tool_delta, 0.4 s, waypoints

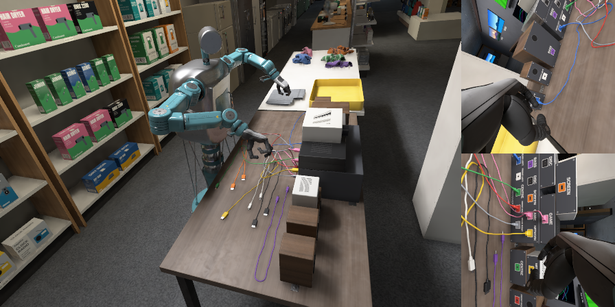R 57 632 957, 11 78 -62, 99 0 17, 12, tips 17 28 106, 17 66 108, 7 43 74. L 289 667 1754, 20 96 19, -69 0 73, 9, tips 18 -30 106, 18 -64 108, 7 -43 74. Base. Camera 830, -6 52 85, 99 12 0

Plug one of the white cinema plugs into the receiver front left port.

R509437591525500532501t500500500i500501500m500500500 L500500500t500500500i500500500m500500500 B500500500
